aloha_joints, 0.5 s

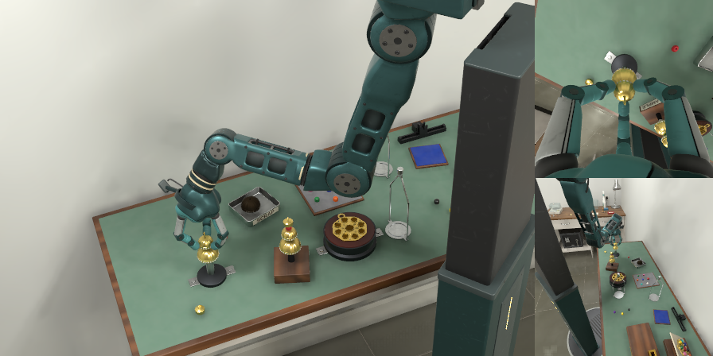R joints -20 9 94 26 -73 138, 447 181 940, 0 0 -100, -49 -87 0, 32, tips 0 -23 152, 22 12 152, -21 12 152. Torso joints 842. Base. Camera -451 1084 2179, 47 -60 -65, -82 -56 -8
[-0.344, 0.164, 1.636, 0.460, -1.270, 2.404, 0.21, 0.000, -0.023, 0.152, 0.022, 0.012, 0.152, -0.021, 0.012, 0.152, 0.842, 0.000, 0.000, 0.000]

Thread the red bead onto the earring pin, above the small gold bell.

[-0.341, 0.175, 1.732, 0.449, -1.368, 2.451, 0.30, 0.000, -0.030, 0.152, 0.027, 0.015, 0.152, -0.026, 0.015, 0.152, 0.842, 0.000, 0.000, 0.000]
